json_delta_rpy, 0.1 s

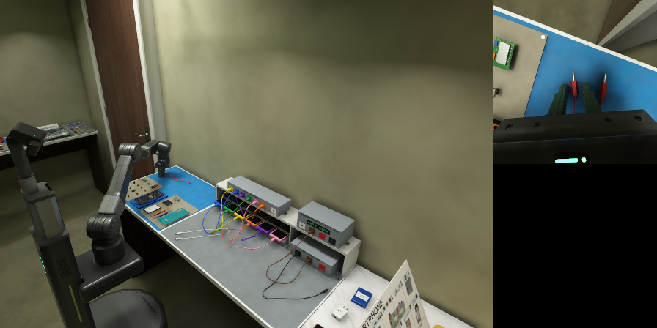R 631 448 16, -11 23 -97, 90 43 0, 24. Base. Camera -313 -1320 1013, 65 63 -43, 70 -71 1

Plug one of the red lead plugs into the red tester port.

{"arm": {"grip": 0.00}}
